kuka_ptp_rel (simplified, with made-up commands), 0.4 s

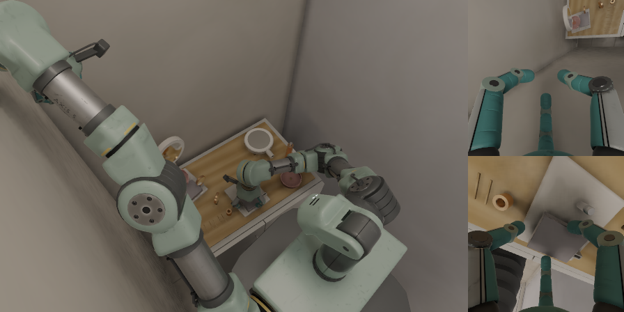R joints 36 33 -61 113 88 -122 -155, 393 -155 56, 3 0 -100, -16 -99 -1, 69, tips 0 -42 146, 37 21 146, -37 21 146. L joints 142 -9 125 23 -65 -135 61, 584 154 772, 41 -20 -89, -89 -30 -34, 40, tips 0 28 147, 24 -14 146, -24 -14 147. Torso joints 493. Base. Camera 36 236 1265, 38 -35 -86, -69 -72 -2

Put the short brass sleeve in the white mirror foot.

R: PTP_REL {A1 -2.02, A2 -3.98, A3 -3.11, A4 6.04, A5 -13.55, A6 -4.44, A7 8.48}
R: GRIP(39.0)
R: SET_thumb({thumb_x 0.0, thumb_y 8.8, thumb_z 0.1})
R: SET_index({index_x -6.7, index_y -4.1, index_z 0.1})
R: SET_middle({middle_x 6.7, middle_y -4.1, middle_z 0.1})
L: PTP_REL {A1 -0.08, A2 0.08, A3 0.05, A4 -0.20, A5 -0.01, A6 -0.02, A7 0.11}
L: GRIP(39.8)
